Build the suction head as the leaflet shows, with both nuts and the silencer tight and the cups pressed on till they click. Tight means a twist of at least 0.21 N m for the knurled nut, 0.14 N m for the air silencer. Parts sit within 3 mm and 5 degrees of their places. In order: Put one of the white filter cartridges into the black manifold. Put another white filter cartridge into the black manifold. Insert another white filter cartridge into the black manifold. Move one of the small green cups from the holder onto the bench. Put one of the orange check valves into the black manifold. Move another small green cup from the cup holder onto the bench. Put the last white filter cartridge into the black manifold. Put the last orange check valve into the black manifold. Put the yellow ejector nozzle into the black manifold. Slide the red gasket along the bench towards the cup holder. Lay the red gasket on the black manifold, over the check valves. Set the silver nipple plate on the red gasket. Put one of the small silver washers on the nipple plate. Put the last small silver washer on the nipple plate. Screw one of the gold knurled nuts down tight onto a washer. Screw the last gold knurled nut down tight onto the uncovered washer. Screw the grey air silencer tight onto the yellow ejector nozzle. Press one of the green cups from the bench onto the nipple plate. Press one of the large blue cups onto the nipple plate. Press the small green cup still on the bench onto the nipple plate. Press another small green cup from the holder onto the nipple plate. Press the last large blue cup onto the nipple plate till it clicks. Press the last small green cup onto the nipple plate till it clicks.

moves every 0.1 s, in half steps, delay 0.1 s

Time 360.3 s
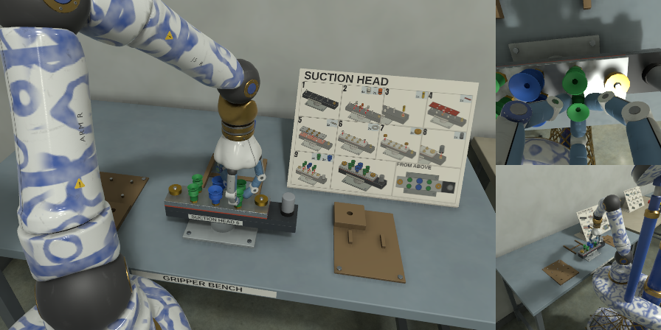C536 R494629408500600502571501430017t500483646i515508646m486508646e445523359

hold
Rt500508496i491493495m509495496
R502502501t500501499i498499499m502499499
Rt500499500i501500500m499500500
Rt500499500i501501500m499501500
R500498500t500498500i502501500m499501500
R500492500t500498500i502501500m498501500
R500480500t500493500i506504500m493504500
R500470500t500488500i510506500m489507500
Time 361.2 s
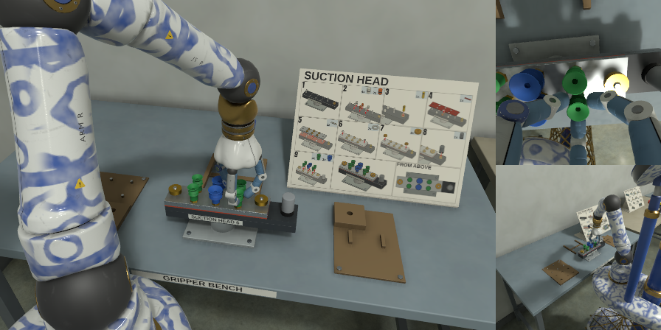C536 R494629408500600502571501430023t500480646i517510647m484509646e445523358

R500460503t500490500
R502452507
R503438517499500502500i503502500
R504428525
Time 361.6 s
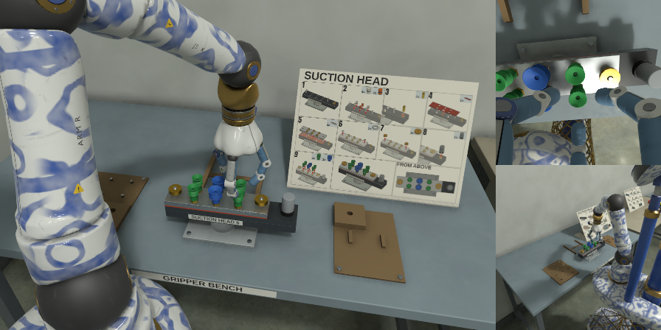C536 R494620408500600502571501430046t500468646i526515647m474515646e446521353

R506428536m499500500
R507432545497500500500
R507444545
R506460539
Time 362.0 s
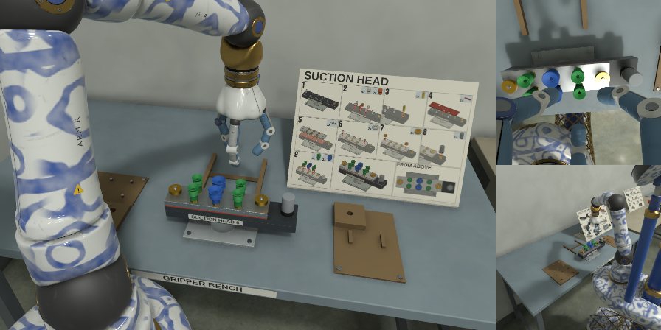C536 R495605415500600501571501430048t500468646i528516647m472516647e445522354

R506474532
R504486525
R502494514
hold
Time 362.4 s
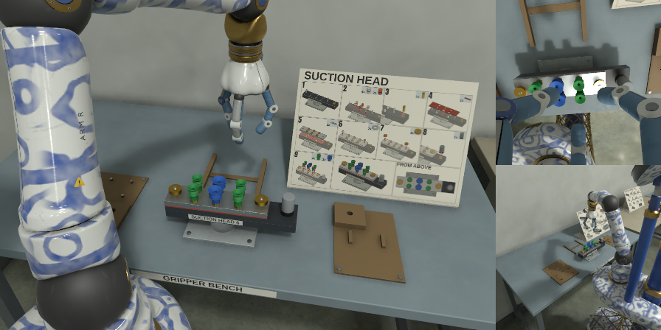C536 R496599422499600500571501430048t500468646i528516647m472516647e444524361

hold
hold
hold
hold
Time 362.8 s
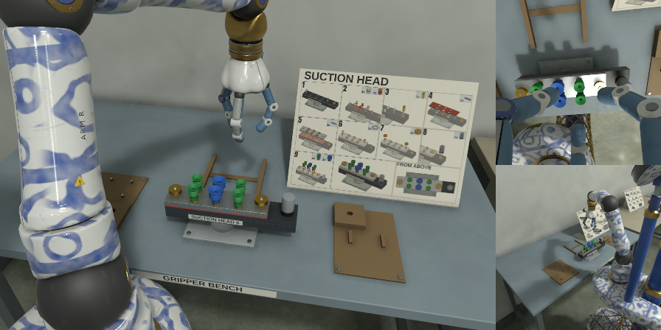C536 R497598423499600500571501430048t500468646i528516647m472516647e444524362

hold
hold
hold
hold
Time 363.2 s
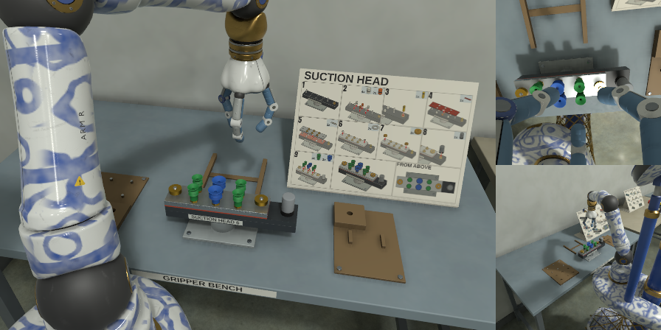C536 R497598423499600500571501430048t500468646i528516647m472516647e444524362

done
